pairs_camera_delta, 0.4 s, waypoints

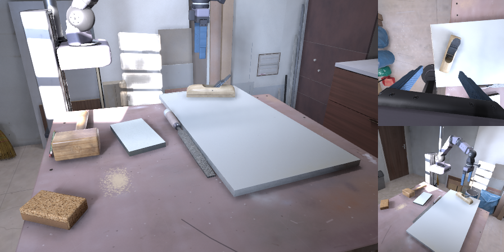R 44 -298 1126, 0 90 43, 13 43 -90, 117. Camera 402, -1 -90 -43

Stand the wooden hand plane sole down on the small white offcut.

position x=+55 y=+94 z=+10 rotation rx=+0.0 ry=+8.7 rz=+3.4
